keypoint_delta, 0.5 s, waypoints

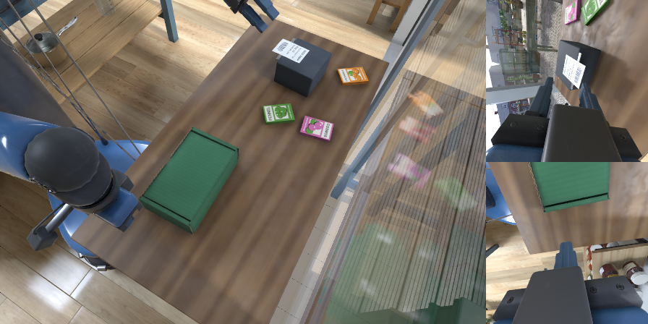R -200 542 175, 1 100 0, 88 -1 -47, 0. L 78 531 719, 72 50 -48, -41 87 27, 48. Base. Camera 668, 2 88 48, 100 -3 0

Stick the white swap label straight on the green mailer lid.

R505503497499500501499500501 L538546481497501501498502500 B499500500
